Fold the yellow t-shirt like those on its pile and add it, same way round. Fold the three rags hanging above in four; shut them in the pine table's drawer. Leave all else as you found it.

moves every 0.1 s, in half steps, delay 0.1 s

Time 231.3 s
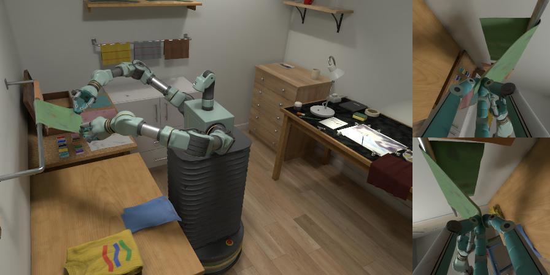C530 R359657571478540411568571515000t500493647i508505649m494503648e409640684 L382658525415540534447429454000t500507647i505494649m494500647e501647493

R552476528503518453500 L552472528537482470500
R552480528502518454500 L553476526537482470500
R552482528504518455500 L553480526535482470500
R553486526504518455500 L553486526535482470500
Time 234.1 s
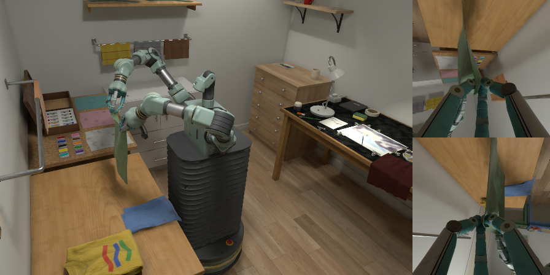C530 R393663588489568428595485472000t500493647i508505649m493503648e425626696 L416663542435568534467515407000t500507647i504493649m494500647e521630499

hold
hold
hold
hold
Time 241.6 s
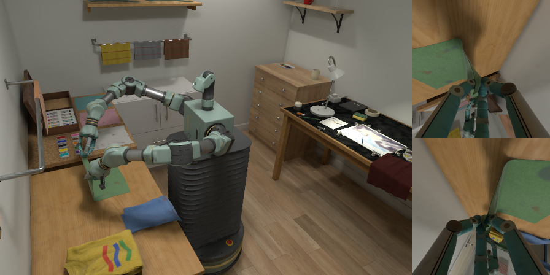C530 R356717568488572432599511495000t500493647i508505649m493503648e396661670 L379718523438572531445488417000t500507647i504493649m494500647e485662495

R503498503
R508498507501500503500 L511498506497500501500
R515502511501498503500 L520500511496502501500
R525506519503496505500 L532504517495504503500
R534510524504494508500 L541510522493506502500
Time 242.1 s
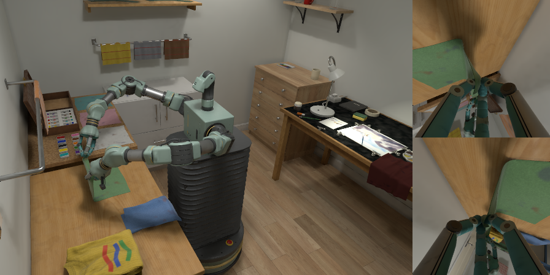C530 R357718569488572432599512495000t500493647i508505649m493503648e396661671 L380718523438572530445487418000t500507647i504493649m494500647e486661494

R539514530503494509500 L546516526492506504500
R541518530503494509500 L547518530491506503500
R540522532503494509500 L547522530491506503500
R539522530504492508500 L547522530491506503500
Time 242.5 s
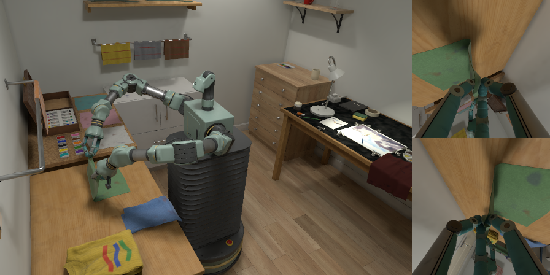C530 R363721572487573433599517499000t500493647i508505649m493503648e398658675 L387721527438573529442483420000t500507647i504493649m494500647e490658493

R539524530502492507500 L548526528492506504500e514492496
R537526529502494507500e501504523 L548526528492506504500e513502492
R537528529501494509500e500512525 L546530528493506502500e512510489
R537530529501496509500e498518527 L543530529493506502500e508516488
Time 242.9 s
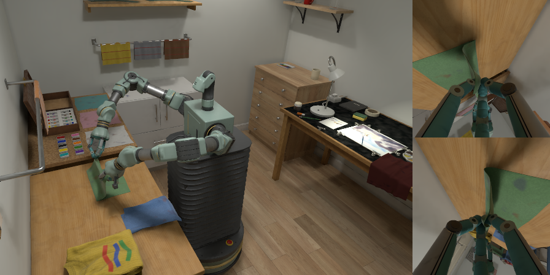C530 R369726577486573433598522503000t500493647i508506649m493503648e398657679 L394726532437573528440478423000t500507647i504493649m494500647e492656492

R535532528502494507500e497526528 L543532529493506502500e507524485
R535534528502494507500e495530528 L541534530492504504500e508532482
R533534528502494507500e494536530 L541534528492504504500e509540480
R534534526501496509500e494540530 L539534528492504504500
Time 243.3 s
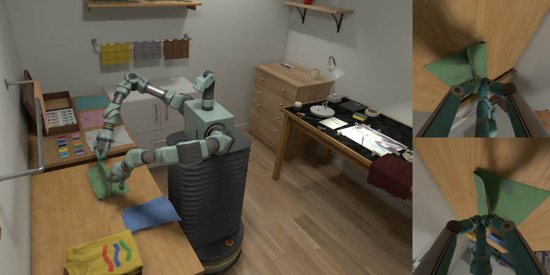C530 R373731580486573433597525506000t500493647i508506649m493503648e398661684 L399731536437573528438475426000t500507647i504493649m494500647e494660490

R534536526501496509500e493546527 L540538526492504504500
R534536526501496509500e493550527 L538538525493504502500
R532538525502496507500e494546523 L536540525493504502500
R530540525504498508500 L535540522493504502500
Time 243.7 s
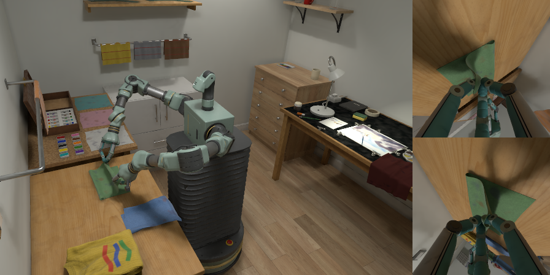C530 R378737584484572433595529509000t500493647i508506649m493503648e397668689 L404737540437573527437471428000t500507647i504493649m494500647e495666488

R529542522504498508500 L535542522492504504500
R529540522504498508500 L534542519492502504500
R525536519502498507500 L529536516493502502500
R520528515 L523528514
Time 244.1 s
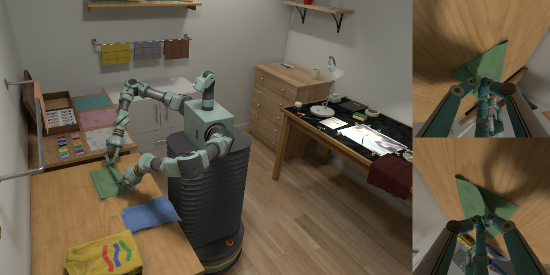C530 R382744587482573434594533511000t500493647i508506649m493503648e397674692 L409744544436572525436467431000t500507647i504493649m494500647e495673486

R511518510501498504500 L516516508
L511508504497500501500
hold
hold
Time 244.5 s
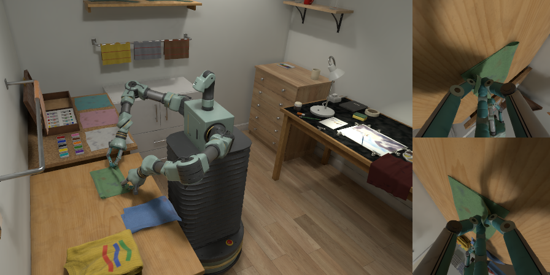C530 R384747588482573434593534512000t500493647i508506649m493503648e397677692 L411747545436573524435465432000t500507647i504493649m494500647e495676485

hold
hold
R496486501501502498500 L497486497503498499500
R491474497 L492474491e497468508
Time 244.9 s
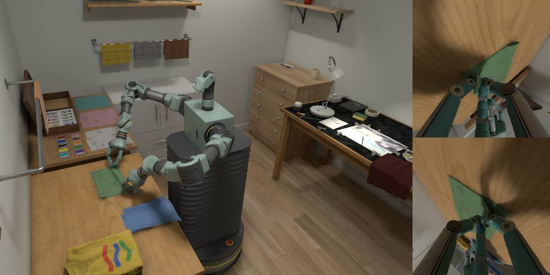C530 R384747588482573434593534512000t500493647i508506649m493503648e397677692 L411747545436572524435465432000t500507647i504493649m494500647e495676485

R480454491499504496500 L482454486505496497500e499452510
R471440486498506493500 L473440479508494496500e497440516
R464432482499508491500 L466432474508494496500
R461430479499508491500e504448474 L459430472508494496500e497446516
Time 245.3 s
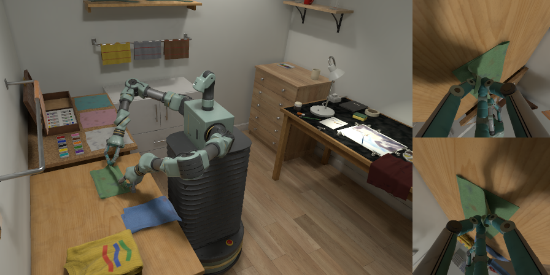C530 R380740586483573433595531510000t500493647i508506649m493503648e397671691 L407740542436573526436469430000t500507647i504493649m494500647e495668487

R456432475499508491500e503456472 L456432469509492497500e496462513
R452434474497508491500 L454434468510492495500e492474512
R449438470497508491500 L451438465510492495500e490482511
R447442470497508489500 L447442464510492495500e484490511
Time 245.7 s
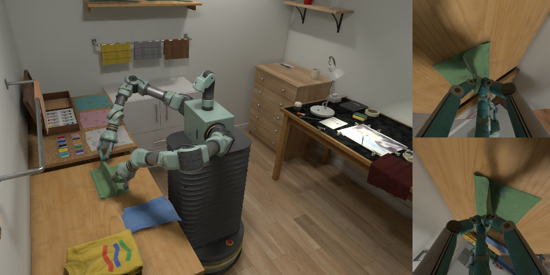C530 R373730582484573433596526506000t500493647i508506649m493503648e398665687 L400730538437573527438474426000t500507647i504493649m494500647e494663489

R445448469497508489500 L443448462512492496500e477500511
R441452468497508489500 L441452462512492496500e473508510
R440456465497508489500 L440458459512492496500
R440462465497508489500 L440462459509492497500
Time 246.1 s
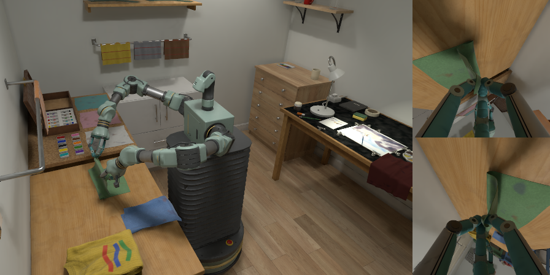C530 R362722576486573433598520501000t500493647i508506649m494503648e396665681 L389723531438573529441481422000t500507647i504493649m494500647e491663491

R447468470497508491500 L447470464509492497500
R458476475498506493500 L457476471507494498500
L474484483
R487490494
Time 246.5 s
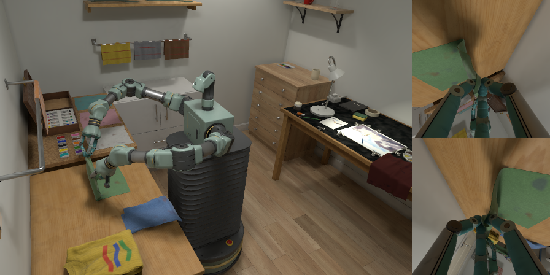C530 R356720572487573433599515498000t500493647i508506649m494503648e395667675 L382720527438572530443485420000t500507647i504493649m494500647e487666492

L499494497500498500500
R499494502
L503496499
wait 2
R500500500
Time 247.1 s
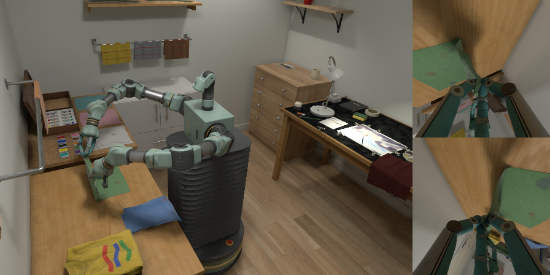C530 R355719571487573432599515498000t500493647i508506649m494503648e395667674 L381719527438572530443485419000t500507647i504493649m494500647e486666492

R497506497 L504498499
R496518494499498502500 L507502498497502501500
R496532494499496504500 L507510498
R506538500501496504500 L515516505495504503500
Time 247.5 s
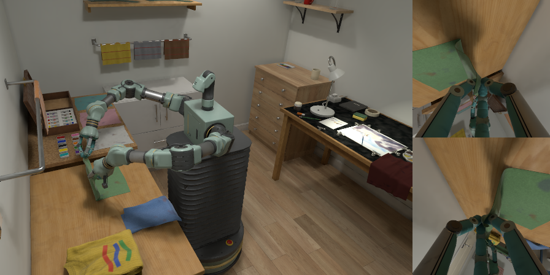C530 R354723570488572432599516499000t500493647i508506649m494503648e394669673 L381720526438572530442484420000t500507647i504493649m494500647e486666492

R520536511500496506500 L525522513495504503500
R534530519500496506500 L538524519495504503500
R544524525 L545524523495502503500
R548520528501498504500 L547524524
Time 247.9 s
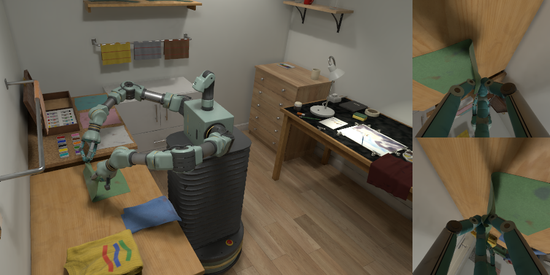C530 R358728572487572432598519501000t500493647i508506649m494503648e394671676 L385724529437572530441481421000t500507647i504493649m494500647e489666491

R548518528503498505500 L546526526496502501500
R544520527503498505500 L544528525496502501500
R542524526503496505500 L542530525495504503500
R540528526502496507500 L543534523493506502500
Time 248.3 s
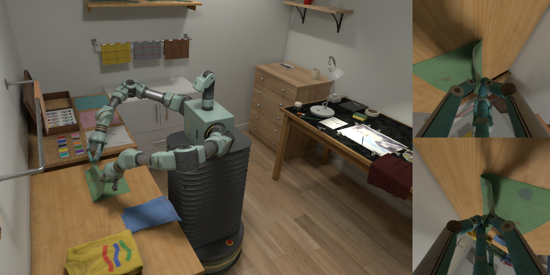C530 R365732576486572432598521502000t500493647i508506649m494503648e395669680 L392729532437572529440479423000t500507647i504493649m494500647e491665490

R538530525502494507500 L541536522493506502500
R537532523501494509500e503496509 L539538521492506504500
R535534522502494507500 L539540521492506504500
R535534522504494508500 L537540523492504504500e499516496
